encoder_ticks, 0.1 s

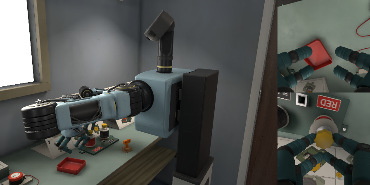R joints 60 4 -62 71 -127 101 134, 506 6 102, 0 0 -100, -20 98 0, 23, tips 18 -18 131, 19 20 131, -19 5 126, -19 -6 126. L joints 84 73 -95 133 -100 83 138, 352 242 131, 0 0 -100, 23 97 0, 32, tips 19 24 109, 19 -24 109, -19 -24 110, -19 24 109. Torso joints 720. Base. Camera -341 834 622, 51 -82 -24, -85 -53 3
2732,2097,1339,2860,604,3197,3574,23,18,-18,131,19,20,131,-19,5,126,-19,-6,126,2999,2879,965,3564,916,2995,3615,32,19,24,109,19,-24,109,-19,-24,110,-19,24,109,720,0,0,2048

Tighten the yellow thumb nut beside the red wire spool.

2698,2099,1384,2877,561,3222,3866,9,18,-16,131,19,17,131,-19,4,126,-19,-5,126,2999,2879,965,3564,915,2995,3614,32,19,24,109,19,-24,109,-19,-24,110,-19,25,109,720,0,0,2048
